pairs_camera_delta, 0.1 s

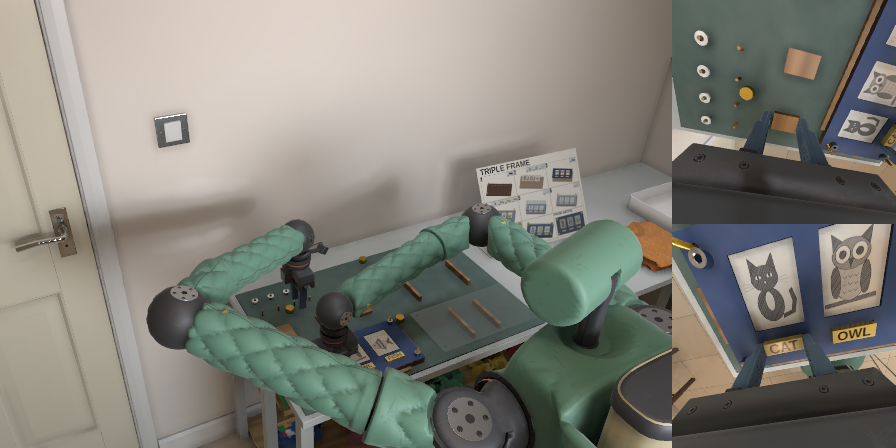R -6 381 1551, -1 86 50, 89 -22 40, 51. L -102 208 1703, -1 85 53, 46 48 -75, 36. Base. Camera 1188, 1 -85 -53

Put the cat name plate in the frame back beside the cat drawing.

R: position x=+0 y=+2 z=+0 rotation rx=+1.9 ry=+0.1 rz=+0.1 grip=-6 | L: position x=+0 y=+0 z=+0
